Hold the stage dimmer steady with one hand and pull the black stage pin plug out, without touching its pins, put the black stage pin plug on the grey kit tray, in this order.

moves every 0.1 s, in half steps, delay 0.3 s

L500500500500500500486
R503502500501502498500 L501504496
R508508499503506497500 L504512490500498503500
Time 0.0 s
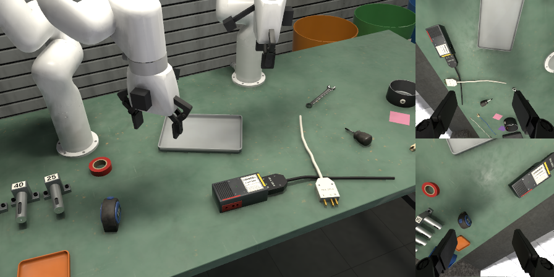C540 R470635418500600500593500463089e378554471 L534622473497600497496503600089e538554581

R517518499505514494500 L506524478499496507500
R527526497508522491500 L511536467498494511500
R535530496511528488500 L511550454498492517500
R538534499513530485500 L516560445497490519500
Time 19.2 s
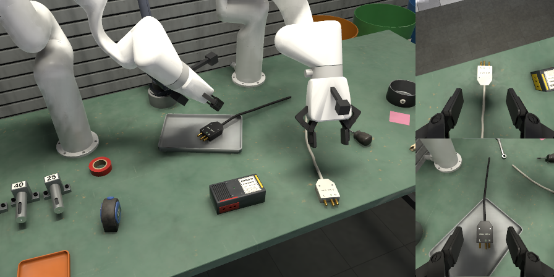C540 R499660484551575541562500422072e390552471 L572660433505584446400500491073e534556541

done
